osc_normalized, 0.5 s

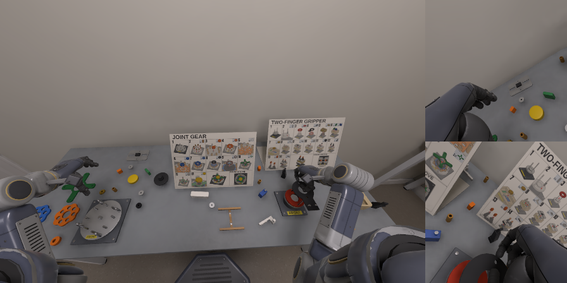R 396 -405 139, -11 -1 -99, 99 0 -11, 10, tips 17 30 106, 18 64 108, 6 45 63, -10 43 56, -22 42 51. L 406 438 252, 17 3 -98, -97 -17 -17, 95, tips 15 9 124, 21 -101 126, 4 -102 125, -13 -103 122, -28 -102 104. Base. Head -3 46. Camera 113 -4 726, 69 -3 -72, -5 -100 0

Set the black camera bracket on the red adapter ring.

[-0.003, 0.003, -0.023, 0.012, -0.029, -0.014, 1.00, 0.000, 0.000, 0.000, 0.000, 0.000, 0.000, 0.000, 0.000, 0.000, 0.000, 0.000, 0.000, 0.000, 0.000, 0.000, 0.000, 0.000, 0.000, 0.000, 0.000, 0.000, -0.98, 0.000, 0.000, 0.000, 0.000, 0.000, 0.000, 0.000, 0.000, 0.000, 0.000, 0.000, 0.000, 0.000, 0.000, 0.000, 0.000, 0.000, 0.000, 0.000, 0.000]
